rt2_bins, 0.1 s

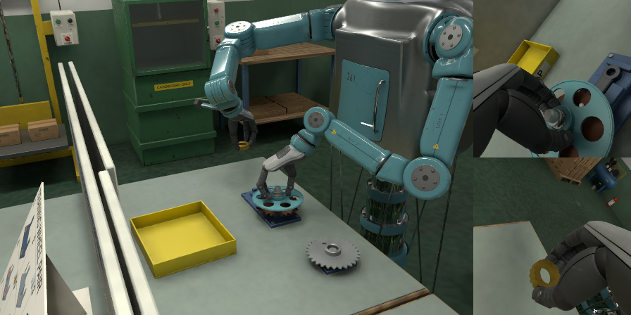R 393 -209 129, -1 0 -100, -88 -48 1, 35, tips 15 22 124, 21 73 125, 4 71 125. L 394 23 73, 0 0 -100, -97 26 0, 35, tips 15 -20 124, 21 -70 125, 4 -70 125. Base. Camera 880 951 624, -34 -85 -39, -92 39 -3

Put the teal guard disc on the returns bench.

0 128 128 128 128 128 128 202 128 128 128 128 128 128 128 128 128 129 129 141 128 128 128 201 128 131 129 129 127 128 128 128 128 128 128 128
